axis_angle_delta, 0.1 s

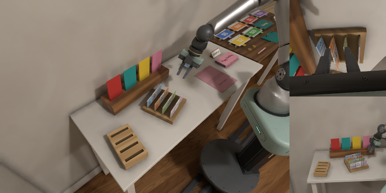R 430 -189 145, 37 19 -91, -78 60 -19, 26. Base. Camera 635 512 726, -1 -69 -73, -100 2 -1

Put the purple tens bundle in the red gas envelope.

position: -2.0 2.7 -2.1; rotation: 0.90 0.22 0.36 11.1
base: 0.0 0.0 0.0
